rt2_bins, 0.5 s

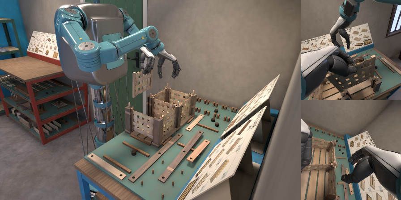R 478 -102 355, 0 0 -100, 82 58 0, 50, tips 15 14 125, 21 79 126, 4 79 126. L 335 -69 348, -9 -49 -87, -97 24 -4, 1, tips 16 -39 124, 24 -56 126, 7 -55 126. Base. Camera 744 -1001 655, -33 84 -43, 93 37 2

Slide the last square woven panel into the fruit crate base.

0 128 128 128 128 128 128 123 128 128 128 128 128 128 128 128 128 123 121 119 128 128 128 255 128 128 128 128 128 128 128 128 128 128 128 128
